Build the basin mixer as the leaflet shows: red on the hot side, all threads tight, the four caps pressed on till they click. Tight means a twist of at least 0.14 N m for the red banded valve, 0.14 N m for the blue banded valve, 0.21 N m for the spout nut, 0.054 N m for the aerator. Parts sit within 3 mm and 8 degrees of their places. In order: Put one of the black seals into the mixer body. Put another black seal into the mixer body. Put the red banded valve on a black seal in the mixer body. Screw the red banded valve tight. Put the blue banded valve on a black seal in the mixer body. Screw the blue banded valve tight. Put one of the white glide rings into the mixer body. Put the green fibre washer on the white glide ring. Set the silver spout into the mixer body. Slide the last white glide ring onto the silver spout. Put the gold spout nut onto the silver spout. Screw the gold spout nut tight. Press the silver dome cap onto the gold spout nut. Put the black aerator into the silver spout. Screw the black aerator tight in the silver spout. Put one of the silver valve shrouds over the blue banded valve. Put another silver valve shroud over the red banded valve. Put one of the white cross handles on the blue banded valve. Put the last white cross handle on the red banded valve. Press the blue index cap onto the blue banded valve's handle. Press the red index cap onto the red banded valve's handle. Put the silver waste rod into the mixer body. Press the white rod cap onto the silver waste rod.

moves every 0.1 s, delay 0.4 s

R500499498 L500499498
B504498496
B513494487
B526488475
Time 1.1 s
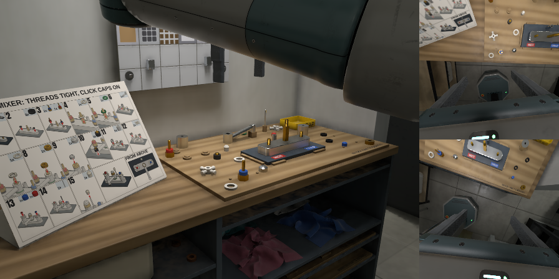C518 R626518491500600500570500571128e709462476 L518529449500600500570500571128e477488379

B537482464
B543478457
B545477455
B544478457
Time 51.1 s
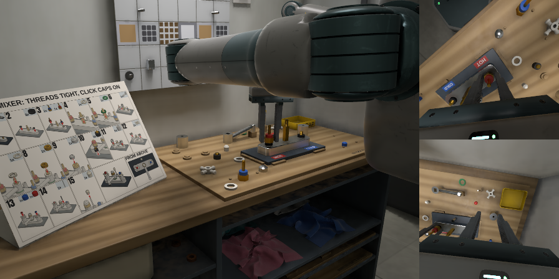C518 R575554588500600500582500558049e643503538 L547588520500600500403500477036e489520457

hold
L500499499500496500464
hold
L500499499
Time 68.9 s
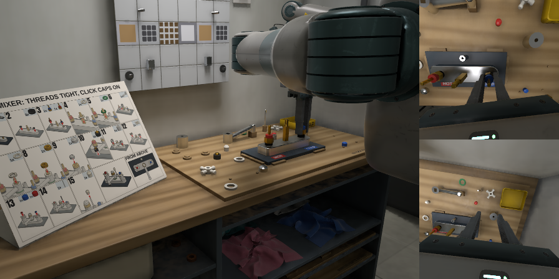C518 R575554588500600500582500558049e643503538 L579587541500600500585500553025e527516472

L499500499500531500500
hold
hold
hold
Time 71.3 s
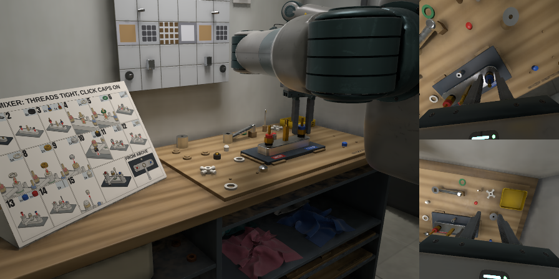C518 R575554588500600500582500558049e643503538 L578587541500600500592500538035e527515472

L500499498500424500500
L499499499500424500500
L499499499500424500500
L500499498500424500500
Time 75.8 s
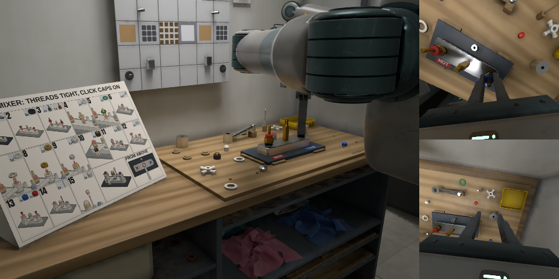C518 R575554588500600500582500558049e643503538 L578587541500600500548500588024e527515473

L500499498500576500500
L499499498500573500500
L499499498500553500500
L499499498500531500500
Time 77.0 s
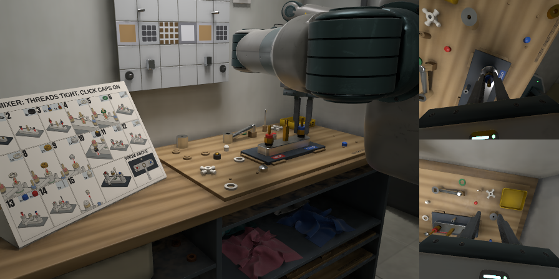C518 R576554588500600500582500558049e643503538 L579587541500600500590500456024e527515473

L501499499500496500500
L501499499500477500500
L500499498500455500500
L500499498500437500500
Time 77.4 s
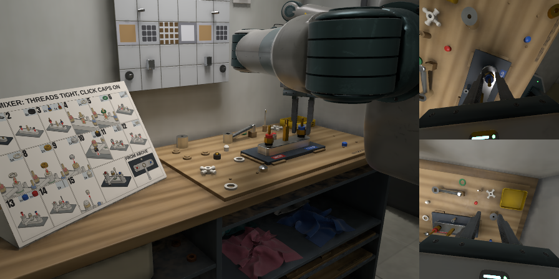C518 R575554588500600500582500558049e642503538 L578587541500600500590500456036e527515473

L499498498500429500500
L500498499500426500500e502505499
L500498499500426500500
L500499498500425500500
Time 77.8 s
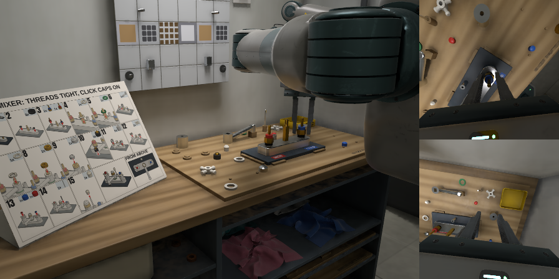C518 R575554588500600500582500558049e643503538 L579587541500600500599500484036e528515473

L499499498500425500500
L499499498500425500500
L499499498500425500500
L500499498500425500500
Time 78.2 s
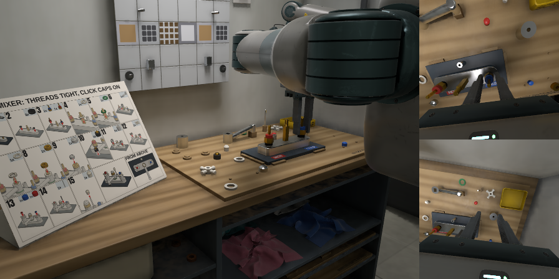C518 R576554588500600499582500558049e642504538 L579587541500600500580500560036e528515473

L500499499500425500500
L500499499500425500500
L500499499500425500500
L500499498500425500500
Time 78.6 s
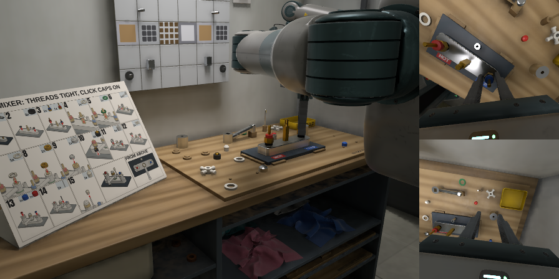C518 R575554588500600500582500558049e642504538 L578587541500600500510500600036e527515473

L500499498500425501500e503505499
L499499498500425501500
L499499498500425500500
L500499498500425500500
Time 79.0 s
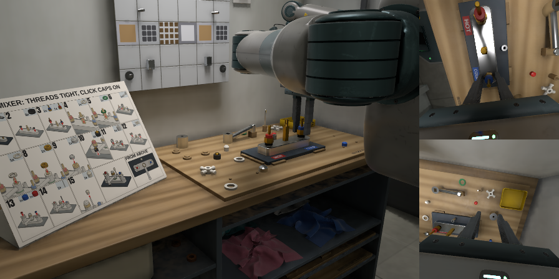C518 R575554588500600500582500558049e642504538 L579587541500600500426501567036e527515473

L500498499500425500500
L500498499500425500500
L500499498500425501500
L499499498500425501500
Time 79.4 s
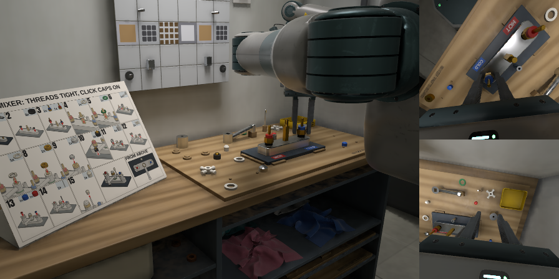C518 R575554588500600500582500558049e643503538 L578587541500600500400500501036e528516473

L499499498500429500500
L500499498500448500500
L500499499500470500500
hold
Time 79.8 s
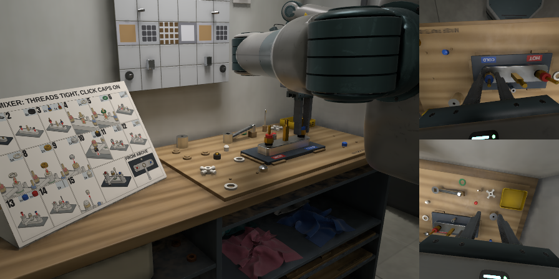C518 R575554588500600500582500558049e643503538 L579587541500600500440500420036e527516473

hold
hold
hold
L499499498500500500464
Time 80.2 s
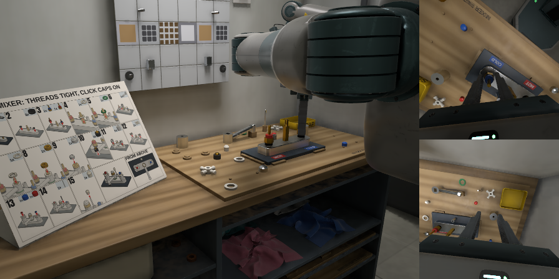C518 R575554588500600500582500558049e643503538 L579587541500600500481500402036e528517473

hold
hold
hold
hold
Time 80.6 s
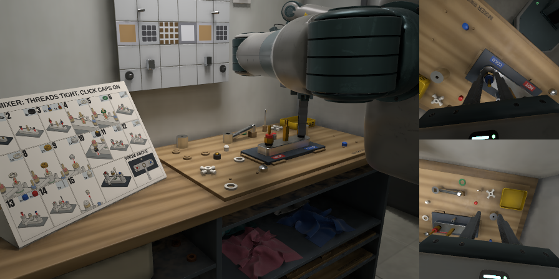C518 R575554588500600500582500558049e643503538 L579587541500600500482500402025e528517473

hold
L500499498500523500500
L500499498501546500500
L500499498501564500500
L500499498500571500500
L500499498500574500500
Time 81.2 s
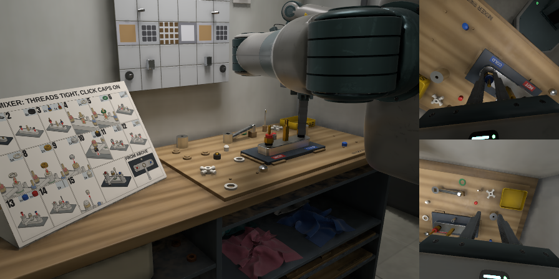C518 R576554588500600500582500558049e643503538 L579587541500600500477500403025e528517473

L500499498500575500500
L499499498500575499500
L499499498500575499500
L499499498500575499500
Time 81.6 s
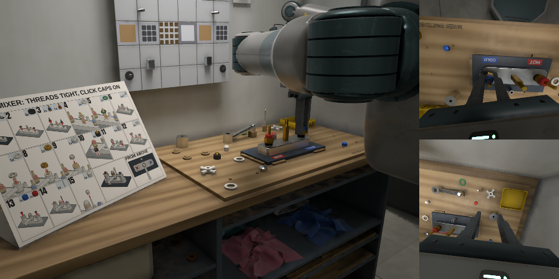C518 R575554588500600500582500558049e643503538 L579587541500600500424500435025e528516473

L499499498500575500500
L499499498500575500500
L500499498500575499500
L500499498500575499500
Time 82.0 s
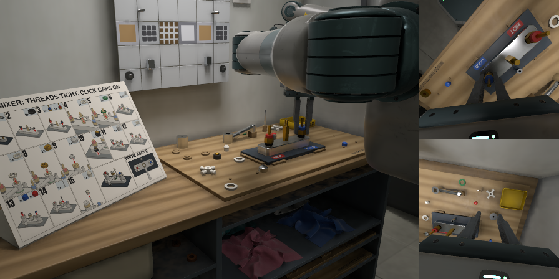C518 R575554588500600500582500558049e643503538 L579587541500600500401500512025e528516473

L499499498500575500500
L499499498500575500500
L499499498500575500500
L499499498500575500500
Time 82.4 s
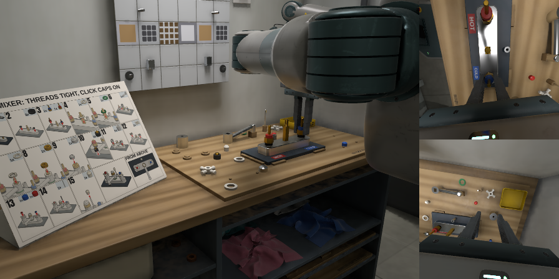C518 R576554588500600500582500558049e643503538 L579587541500600500451500587025e527515473

L499499498500575500500
L499499498500575500500
L499499498500575500500
L499499498500575500500
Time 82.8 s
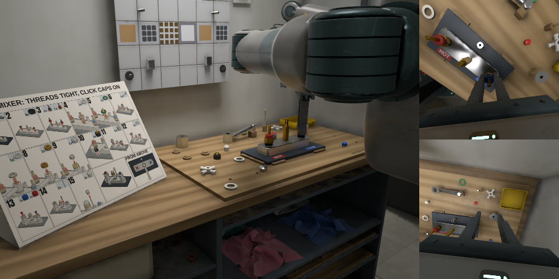C518 R576554588500600500582500558049e643503538 L579587541500600500531500595025e527515472

L499499498500575500500
L499499498500575500500
L499499498500571500500
L499499498500552500500
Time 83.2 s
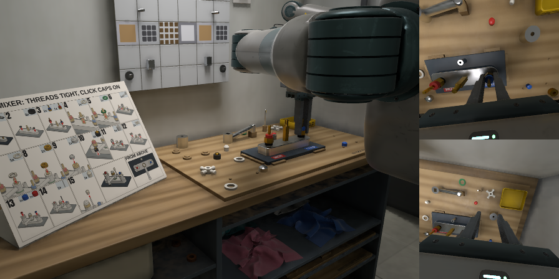C518 R576554588500600500582500558049e643503538 L579587541500600500591500542025e527515473

L500499498500530500500
hold
hold
hold
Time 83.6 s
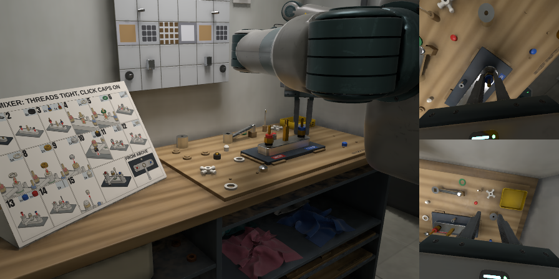C518 R576554588500600500582500558049e643503538 L579587541500600500596500473025e527515473

hold
L499498498500500500514
L499498498500500500510
hold
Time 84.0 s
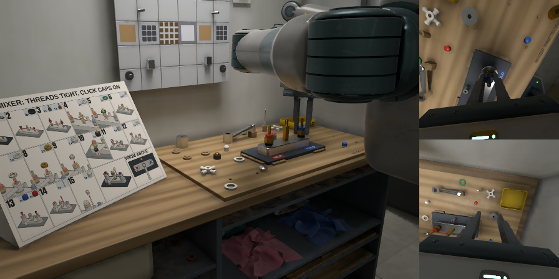C518 R575554588500600500582500558049e643503538 L579587541500600500590500457025e527515473

L500499499
L500499499500496500500
L500499499500478500500
L500499498500456500500
L500499498500440500500
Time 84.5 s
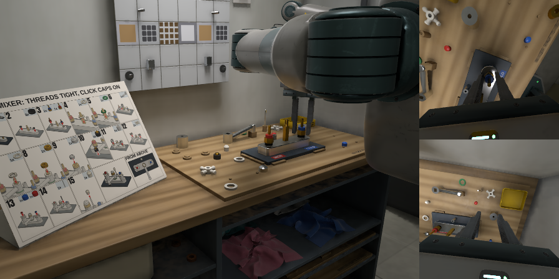C518 R575554588500600500582500558049e643503538 L578587541500600500590500457035e527515473

L500499498500432500500e504506501
L500499499500429500500
L500499499500427500500
L499499499500427500500
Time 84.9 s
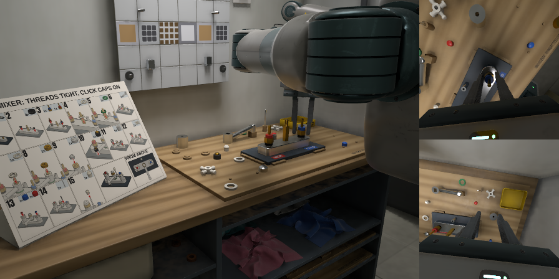C518 R575554588500600500582500558049e643503538 L578587541500600500597500475035e527515473

L499499498500427500500
L499499498500427500500
L500498498500427500500
L500498498500427500500
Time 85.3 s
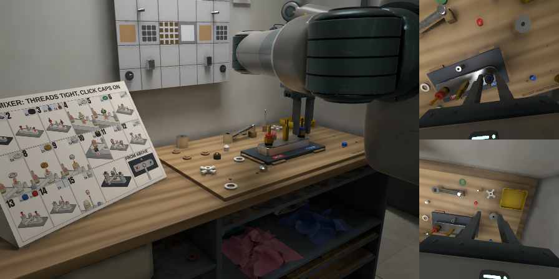C518 R575554588500600500582500558049e643503538 L579587541500600500582500558035e528516473

L500499498500427500500
L500499498500427500500
L499499499500427500500
L499499499500428500500
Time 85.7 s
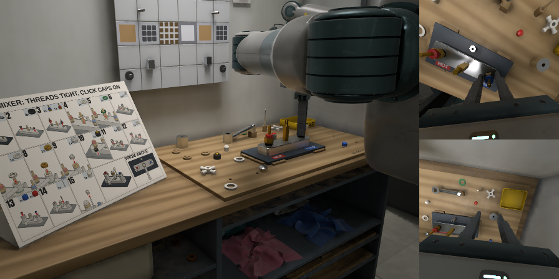C518 R575554588500600500582500558049e643503538 L578587541500600500515500599035e528516473

L500499499500428500500
L500499498500427501500
L500499498500427501500
L500498498500427501500e504506500
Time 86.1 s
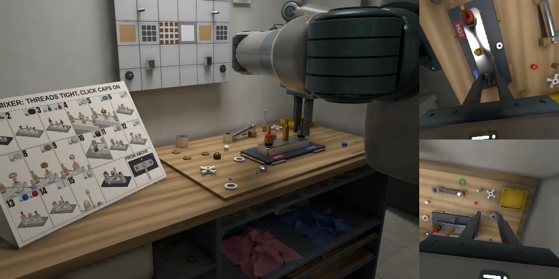C518 R575554588500600500582500558049e643503538 L578587541500600500439501579035e527516473

L499498498500427500500
L500499498500427500500
L499499499500431500500
L500499499500450500500
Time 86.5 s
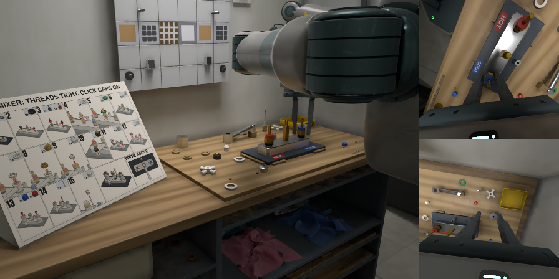C518 R575554588500600500582500558049e643503538 L579588541500600500402500520035e528516473

L500499498500471500500
L500499498
hold
hold
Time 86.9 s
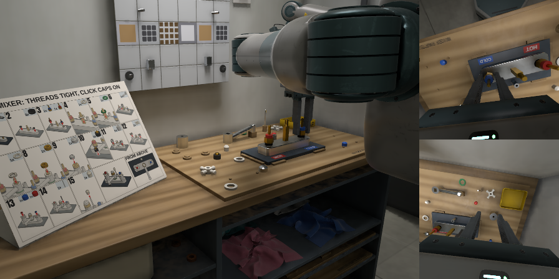C518 R575554588500600500582500558049e643503538 L578587541500600500422500437035e527517472

hold
L500499498500500500465
hold
hold
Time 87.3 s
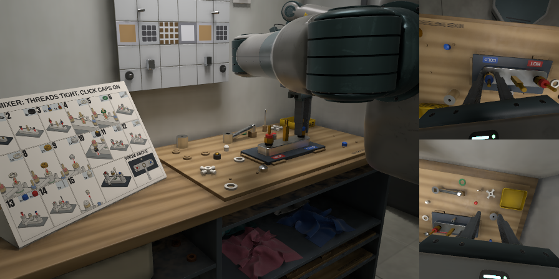C518 R575554588500600500582500558049e643503538 L578587541500600500434500425035e527517472

hold
hold
hold
L499499498501522500500
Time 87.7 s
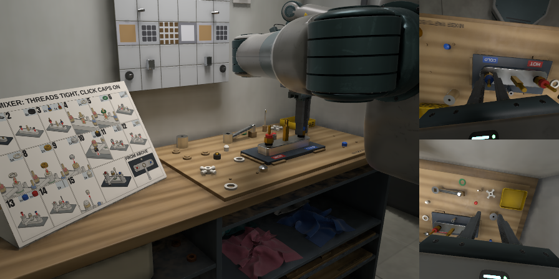C518 R575554588500600500582500558049e643503538 L579587541500600500434500425024e528517472

L499499498501543500500
L499499498501559500500
L500499498501566500500
L500499498501568500500
L500499498501570500500
L500499498500570500500
